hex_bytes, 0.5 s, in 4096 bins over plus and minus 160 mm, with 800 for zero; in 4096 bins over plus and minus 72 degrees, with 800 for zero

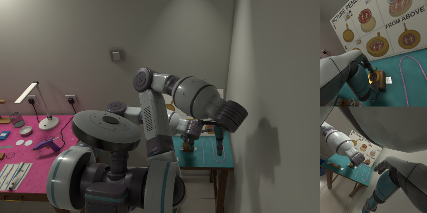R 194 763 751, 0 100 0, 19 0 98, 119, tips 21 -14 152, 30 130 154, 6 130 155. L 83 1103 1059, -1 100 0, 35 0 -94, 24, tips 24 -27 133, 25 -89 135, 9 -54 90. Base. Camera 1145, -5 60 80, 100 8 0

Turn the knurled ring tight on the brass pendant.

80080080080080080000080080080080080080080080080080F7F5812803804AAFEC88067E37FF8088267FB8007F97B1800800800
